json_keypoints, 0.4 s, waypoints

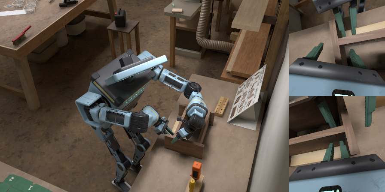R 413 48 872, 68 22 -70, 29 -96 -1, 20. L 474 23 897, -42 -29 -86, 9 93 -35, 84. Base. Camera 1088 -920 2312, -50 54 -68, 77 64 -5
{"right": {"points": [331.6, 21.5, 956.0, 407.3, 66.8, 872.3, 419.1, 28.6, 871.8]}, "left": {"points": [524.3, 58.0, 1000.1, 478.6, 71.6, 878.3, 469.7, -25.1, 915.2]}, "base": [0.0, 0.0, 0.000]}

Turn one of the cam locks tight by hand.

{"right": {"points": [331.8, 21.4, 955.9, 407.6, 66.5, 872.2, 419.1, 28.2, 871.5]}, "left": {"points": [513.7, 53.8, 999.4, 467.4, 67.5, 877.8, 458.5, -29.2, 914.8]}, "base": [0.2, -0.5, -0.001]}
